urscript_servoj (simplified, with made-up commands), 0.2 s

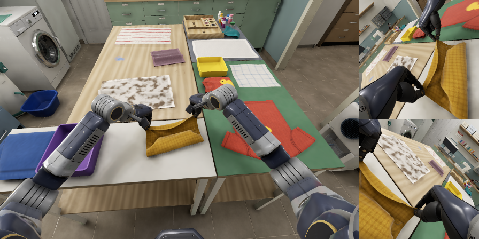R joints 29 47 -59 84 33 -68 12, 598 -98 79, 7 1 -100, 92 39 7, 0, tips 15 39 125, 17 52 126, 6 45 63, -10 43 56, -22 42 51. L joints 41 48 -68 94 42 -71 6, 540 112 79, 1 0 -100, -85 52 -1, 0, tips 15 -39 125, 17 -52 126, 6 -45 63, -10 -43 56, -22 -41 51. Torso joints 623. Base. Camera 112 -4 621, 64 -3 -76, -5 -100 0
right: servoj([0.5070, 0.8249, -1.0256, 1.4676, 0.5690, -1.1855, 0.2016])
right: rq_move(255)
right: set_thumb([0.015, 0.039, 0.125])
right: set_index([0.017, 0.052, 0.126])
right: set_middle([0.006, 0.045, 0.063])
right: set_ring([-0.010, 0.043, 0.056])
right: set_little([-0.022, 0.042, 0.051])
left: servoj([0.7101, 0.8308, -1.1915, 1.6487, 0.7324, -1.2473, 0.1084])
left: rq_move(255)
left: set_thumb([0.015, -0.039, 0.125])
left: set_index([0.017, -0.052, 0.126])
left: set_middle([0.006, -0.045, 0.063])
left: set_ring([-0.010, -0.043, 0.056])
left: set_little([-0.022, -0.041, 0.051])
set_torso([0.623])
set_base([0.000, 0.000, 0.0000])

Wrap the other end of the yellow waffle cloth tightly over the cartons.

right: servoj([0.5421, 0.7982, -1.0348, 1.5439, 0.5404, -1.2077, 0.2100])
right: set_thumb([0.017, 0.062, 0.116])
right: set_index([0.021, 0.029, 0.116])
right: set_middle([0.006, 0.044, 0.063])
right: set_little([-0.021, 0.041, 0.051])
left: servoj([0.7251, 0.8278, -1.1948, 1.6992, 0.7147, -1.2734, 0.1264])
left: set_thumb([0.018, -0.063, 0.115])
left: set_index([0.020, -0.030, 0.116])
left: set_little([-0.021, -0.041, 0.052])
